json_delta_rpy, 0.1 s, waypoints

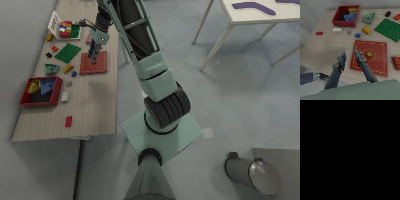R 579 116 146, 4 66 -75, 100 -6 0, 33. Base. Head -34 69. Camera -34 104 704, 30 -20 -93, -56 -83 0

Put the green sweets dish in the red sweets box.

{"arm": {"position": {"x": 0.1, "y": 0.4, "z": -1.2}, "rotation": {"roll": -0.2, "pitch": -0.4, "yaw": 0.0}}, "base": {"forward": 64.0, "left": -45.9, "turn_left": 7.2}, "head": {"pan": 0.7, "tilt": -0.8}}
